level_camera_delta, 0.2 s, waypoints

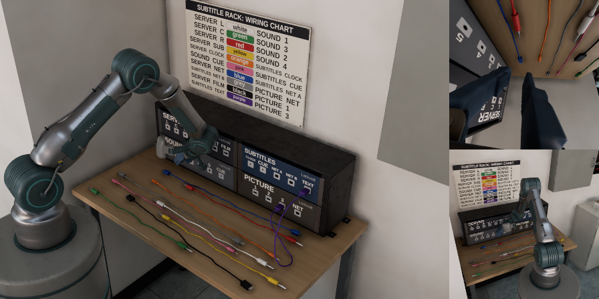R -175 1033 1622, -42 70 57, -86 -10 -51, 25. Base. Camera 1170, 0 52 85, 100 1 0

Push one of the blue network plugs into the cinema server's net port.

R466519544499485498500 B500500500
